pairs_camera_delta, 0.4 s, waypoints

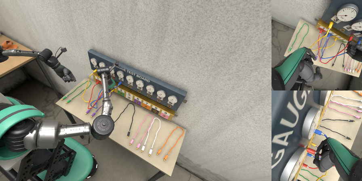R -203 -63 1002, -45 -10 89, 56 74 37, 0, tips 18 41 105, 19 57 107, 6 43 66, -10 40 59, -21 40 53. L -409 -57 907, 60 80 1, 8 -4 -100, 15, tips 17 -26 106, 17 -68 108, 6 -43 74, -10 -40 66, -21 -39 59. Base. Camera 967, 8 -63 -77

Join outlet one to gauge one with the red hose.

R: position x=+3 y=-6 z=+3 rotation rx=+0.0 ry=+0.1 rz=+0.1 grip=+1 thumb thumb_x=+6 thumb_y=+29 thumb_z=-26 index index_x=+8 index_y=-29 index_z=-25 middle middle_x=+0 middle_y=+1 middle_z=-3 ring ring_x=-1 ring_y=+2 ring_z=-3 little little_x=+0 little_y=+1 little_z=-3 | L: position x=+0 y=+0 z=+0 thumb thumb_x=+0 thumb_y=+0 thumb_z=+0 index index_x=+0 index_y=+1 index_z=+0 middle middle_x=+0 middle_y=+0 middle_z=+0 ring ring_x=+0 ring_y=+0 ring_z=+0 little little_x=+0 little_y=+0 little_z=+0 | base forward=+0 left=+0 turn_left=+0.0
